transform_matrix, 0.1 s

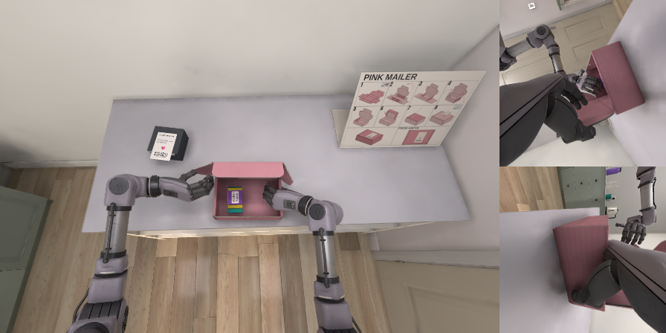R 425 -107 809, 72 17 -68, -19 98 5, 35, tips 15 22 124, 23 71 125, 5 72 125, -13 73 121, -33 73 109. L 449 141 920, 65 -68 -34, 71 70 -2, 43, tips 15 -16 125, 23 -74 126, 5 -74 126, -13 -75 122, -34 -75 109. Base. Camera 217 -2 1605, 36 -1 -93, -3 -100 0
right matrix: -0.673 -0.186 0.716 0.425 -0.090 0.981 0.170 -0.107 -0.734 0.050 -0.677 0.809; gripper: 0.035; thumb: 0.015 0.022 0.124; index: 0.023 0.071 0.125; middle: 0.005 0.072 0.125; ring: -0.013 0.073 0.121; little: -0.033 0.073 0.109
left matrix: -0.249 0.715 0.653 0.449 0.229 0.699 -0.677 0.141 -0.941 -0.019 -0.338 0.920; gripper: 0.043; thumb: 0.015 -0.016 0.125; index: 0.023 -0.074 0.126; middle: 0.005 -0.074 0.126; ring: -0.013 -0.075 0.122; little: -0.034 -0.075 0.109
base: 0.000 0.000 0.000

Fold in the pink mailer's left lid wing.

right matrix: -0.636 -0.191 0.748 0.422 -0.091 0.981 0.173 -0.106 -0.766 0.041 -0.641 0.799; gripper: 0.034; index: 0.023 0.072 0.125; middle: 0.005 0.071 0.125; ring: -0.013 0.072 0.121; little: -0.034 0.073 0.109
left matrix: -0.252 0.715 0.652 0.415 0.226 0.698 -0.679 0.123 -0.941 -0.024 -0.338 0.923; gripper: 0.029; thumb: 0.015 -0.020 0.125
